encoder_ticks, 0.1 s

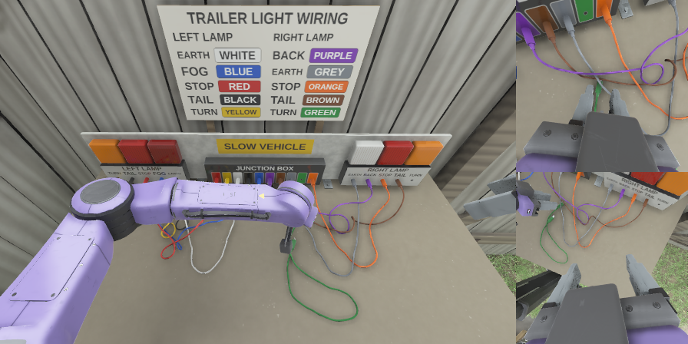R joints 145 102 73 122 -26 -132 42, 376 -406 302, 31 21 -93, 54 -84 -1, 80. L joints 83 10 85 97 -101 -82 88, 490 -116 70, 44 -25 -86, -50 -87 0, 30. Torso joints 747. Base. Head 0 46. Camera 131 1 624, 69 1 -72, 1 -100 0
3697,3210,2878,3430,1749,543,2528,80,2998,2161,3010,3156,900,1110,3053,30,747,0,0,2048,2053,2575

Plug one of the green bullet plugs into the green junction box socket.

3697,3212,2876,3432,1746,544,2527,80,2992,2165,3010,3156,892,1112,3051,30,749,0,0,2048,2053,2575
